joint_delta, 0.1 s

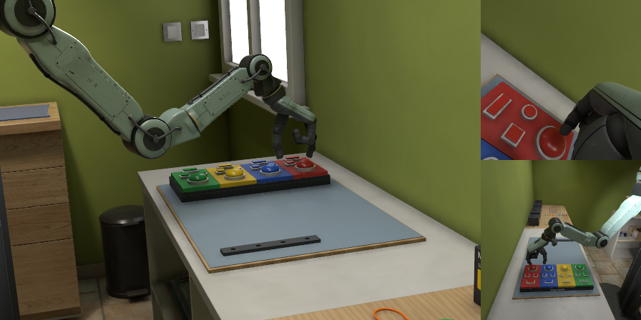R joints -35 34 85 -8 -87 13, 647 380 104, -7 -2 -100, 94 33 -7, 42, tips 19 14 149, 19 98 150, 8 53 89, -13 48 80. Torso joints 611. Base. Camera 678 -1611 572, -9 97 -24, 100 8 -5

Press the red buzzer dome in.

R498495510499476499501t500500500i500499500m500500500r500500500 B500500500
